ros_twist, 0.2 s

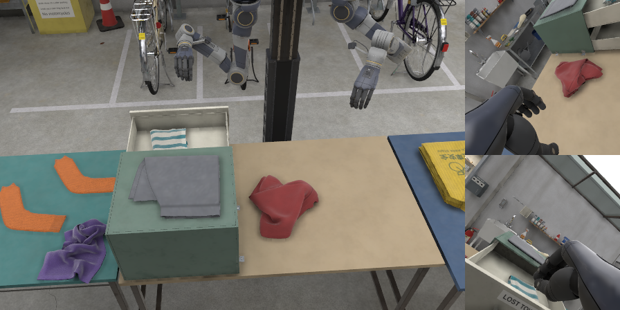R 261 -459 1183, 66 0 -75, 75 0 66, 0, tips 15 42 124, 21 51 126, 4 50 125, -13 51 122, -28 53 110. L 456 200 1172, 0 0 -100, -82 58 0, 59, tips 15 -10 124, 21 -84 125, 4 -84 126, -13 -85 122, -28 -87 110. Base. Camera 1723 -347 2181, -70 3 -71, 6 100 -2

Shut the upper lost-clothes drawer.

right_twist: {linear: {x: -0.001, y: -0.002, z: -0.091}, angular: {x: 0.00, y: 0.00, z: 0.00}}
right_gripper: {position: 0.000}
right_thumb: {thumb_x: 0.000, thumb_y: 0.000, thumb_z: 0.000}
right_index: {index_x: 0.000, index_y: 0.000, index_z: 0.000}
right_middle: {middle_x: 0.000, middle_y: 0.000, middle_z: 0.000}
right_ring: {ring_x: 0.000, ring_y: 0.000, ring_z: 0.000}
right_little: {little_x: 0.000, little_y: 0.000, little_z: 0.000}
left_twist: {linear: {x: 0.001, y: 0.003, z: -0.092}, angular: {x: 0.00, y: 0.00, z: 0.00}}
left_gripper: {position: 0.060}
left_thumb: {thumb_x: 0.000, thumb_y: 0.000, thumb_z: 0.000}
left_index: {index_x: 0.000, index_y: 0.000, index_z: 0.000}
left_middle: {middle_x: 0.000, middle_y: 0.000, middle_z: 0.000}
left_ring: {ring_x: 0.000, ring_y: 0.000, ring_z: 0.000}
left_little: {little_x: 0.000, little_y: 0.000, little_z: 0.000}
cmd_vel: {linear: {x: 0.000, y: 0.000}, angular: {z: 0.00}}
